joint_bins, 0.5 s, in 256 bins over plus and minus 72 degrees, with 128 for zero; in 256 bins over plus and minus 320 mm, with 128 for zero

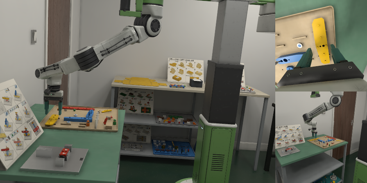R joints -41 63 102 76 -66 -73 45, 812 -45 59, 0 0 -100, 100 6 0, 62. Torso joints 608. Base. Camera 383 1546 528, -2 -98 -20, -100 0 7

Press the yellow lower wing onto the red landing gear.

129 127 128 125 129 129 130 168 128 128 128 128
